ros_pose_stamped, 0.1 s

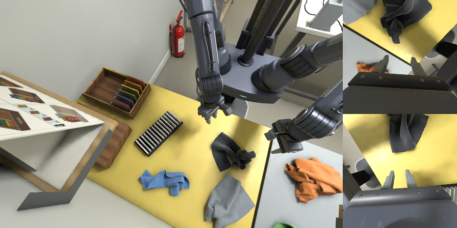R 412 -54 116, 8 23 -97, 93 -37 -1, 31. L 426 204 143, 0 0 -100, -87 -49 0, 62. Base. Camera 740 -70 801, -36 -21 -91, -43 90 -4
right_pose: {position: {x: 0.4123, y: -0.0543, z: 0.1160}, orientation: {x: -0.821, y: -0.557, z: -0.096, w: 0.073}}
right_gripper: {position: 0.0306}
left_pose: {position: {x: 0.4260, y: 0.2036, z: 0.1433}, orientation: {x: -0.864, y: 0.504, z: 0.000, w: 0.000}}
left_gripper: {position: 0.0620}
base: {forward: 0.0000, left: 0.0000, turn_left: 0.000}

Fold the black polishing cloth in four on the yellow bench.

right_pose: {position: {x: 0.4145, y: -0.0276, z: 0.1055}, orientation: {x: -0.827, y: -0.556, z: -0.069, w: 0.050}}
right_gripper: {position: 0.0346}
left_pose: {position: {x: 0.4340, y: 0.1998, z: 0.1266}, orientation: {x: -0.824, y: 0.567, z: 0.001, w: 0.000}}
left_gripper: {position: 0.0570}
base: {forward: 0.0001, left: 0.0001, turn_left: 0.000}
